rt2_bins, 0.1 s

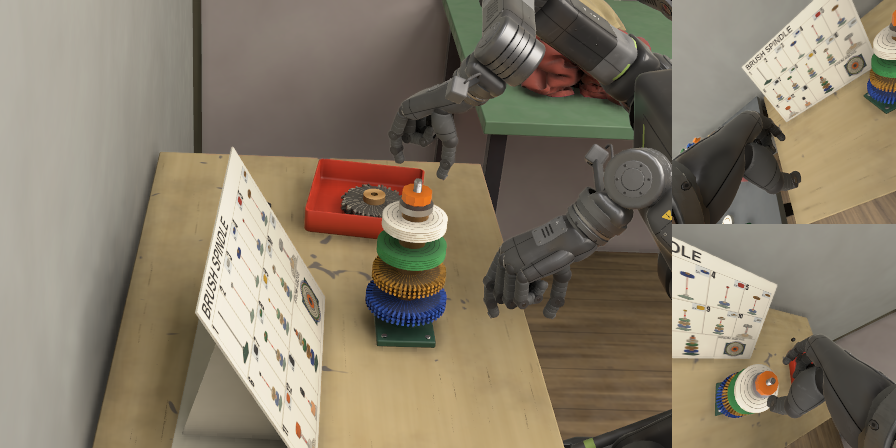R 490 72 286, 0 0 -100, 80 -61 0, 36, tips 15 12 124, 15 82 125, 6 43 71, -10 41 63, -21 39 57. L 394 365 242, 0 -1 -100, -100 0 0, 36, tips 15 -12 124, 15 -81 125, 6 -44 74, -10 -40 66, -22 -39 59. Base. Camera 724 1479 1027, -7 -85 -51, -100 5 6

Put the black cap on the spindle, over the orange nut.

0 131 123 129 128 128 130 163 128 128 128 128 128 128 128 128 129 128 128 129 128 128 129 128 128 128 128 128 128 161 128 128 128 128 128 128 128 128 128 128 128 128 128 128 128 128 128 128
